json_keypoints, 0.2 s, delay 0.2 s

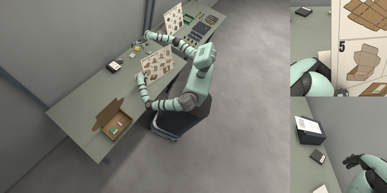R 681 -313 970, 0 0 -100, 96 28 0, 81, tips 12 -23 96, 18 102 96, 4 102 97. L 458 -71 864, -63 -51 -59, -78 40 48, 0, tips 12 -34 104, 15 -44 104, 4 -44 105. Base. Camera 250 799 2045, 10 -48 -87, -91 -39 11
{"right": {"points": [681.8, -313.6, 1090.0, 633.2, -327.2, 970.1, 729.8, -299.4, 969.9], "thumb": [12.3, -23.1, 95.6], "index": [17.8, 102.0, 95.9], "middle": [3.7, 102.4, 97.3]}, "left": {"points": [533.1, -10.7, 935.0, 450.1, -67.4, 868.8, 465.7, -75.5, 859.2], "thumb": [12.5, -33.9, 103.9], "index": [14.9, -44.0, 104.3], "middle": [3.5, -44.1, 104.9]}, "base": [0.0, 0.0, 0.000]}

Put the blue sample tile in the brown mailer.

{"right": {"points": [681.6, -312.7, 1090.3, 633.0, -326.5, 970.4, 729.7, -298.7, 970.2], "thumb": [12.3, -24.1, 95.5], "index": [17.7, 101.3, 96.4]}, "left": {"points": [500.9, 33.0, 934.7, 420.5, -27.8, 868.9, 436.4, -35.1, 859.3], "thumb": [15.6, -53.4, 94.7], "index": [16.4, -31.7, 98.4], "middle": [4.2, -37.9, 101.1]}, "base": [0.1, -0.1, 0.000]}
